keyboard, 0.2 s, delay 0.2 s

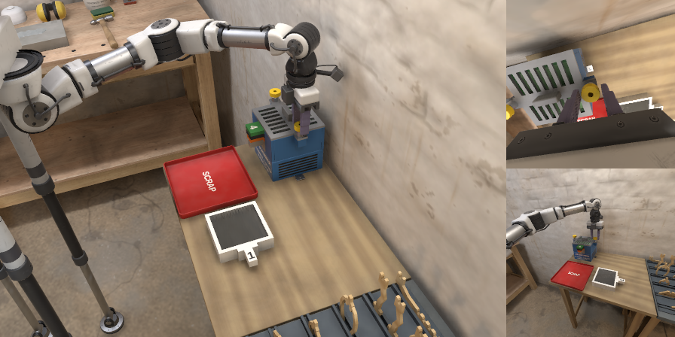R 80 684 962, 0 100 0, 31 0 -95, 39. Base. Camera 865, -4 65 76, 100 6 0

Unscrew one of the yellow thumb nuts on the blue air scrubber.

> q1 x17
